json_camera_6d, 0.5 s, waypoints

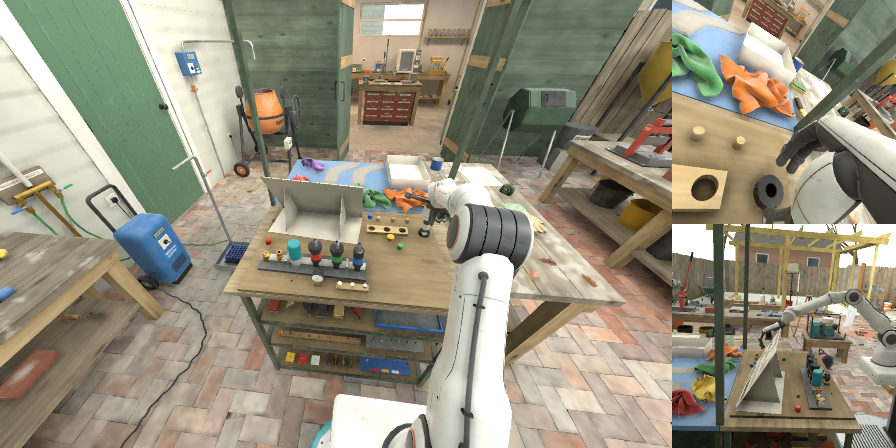R 409 11 1007, 1 76 65, 51 -56 65, 63, tips 21 25 177, 33 108 178, 9 109 178, -14 57 94, -30 55 85. Base. Head 6 40. Camera 712, 0 -77 -64
{"arm": {"position": [0.409, 0.011, 1.007], "rotation": [-0.857, -0.330, 0.395, 0.514, -0.563, 0.647], "gripper": 0.063, "thumb": [0.021, 0.025, 0.177], "index": [0.033, 0.108, 0.178], "middle": [0.009, 0.109, 0.178], "ring": [-0.014, 0.057, 0.094], "little": [-0.030, 0.055, 0.085]}, "base": [0.000, 0.000, 0.000], "head": [0.113, 0.692]}

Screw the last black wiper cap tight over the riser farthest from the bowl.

{"arm": {"position": [0.407, 0.029, 1.022], "rotation": [-0.854, -0.334, 0.398, 0.520, -0.562, 0.643], "gripper": 0.063, "thumb": [0.021, 0.025, 0.177], "index": [0.034, 0.109, 0.178], "middle": [0.009, 0.109, 0.178], "ring": [-0.014, 0.057, 0.094], "little": [-0.030, 0.056, 0.084]}, "base": [0.000, 0.000, 0.000], "head": [0.112, 0.692]}
